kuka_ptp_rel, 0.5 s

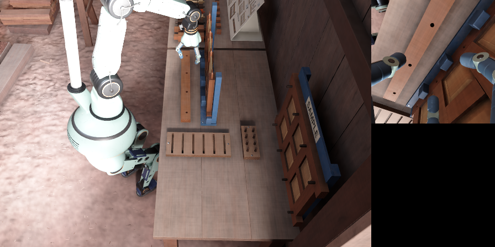R joints 10 2 109 2 57 28, 395 -73 183, 2 -1 -100, 78 -63 2, 80, tips 0 -48 147, 41 24 147, -41 24 146. Torso joints 164. Base. Camera -404 -997 1289, 37 45 -81, 77 -64 0

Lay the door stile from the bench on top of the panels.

PTP_REL {A1 2.22, A2 5.27, A3 10.77, A4 1.68, A5 -15.44, A6 -3.33}
GRIP(80.5)
